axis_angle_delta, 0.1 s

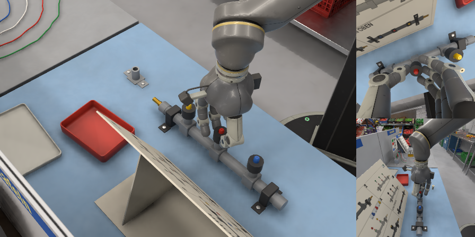R 602 -312 102, 0 -1 -100, -72 -70 0, 27, tips 0 -25 176, 30 15 176, 0 25 179, -30 15 176. Camera 1212 -143 865, -60 -27 -76, -44 90 3

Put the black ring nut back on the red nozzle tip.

position: 0.1 -0.1 -0.1; rotation: 0.01 -0.02 -1.00 26.5; gripper: 1.2; thumb: 0.0 0.9 -0.3; index: 0.0 0.0 0.0; middle: 0.0 -1.4 -0.3; ring: 0.0 0.1 0.0
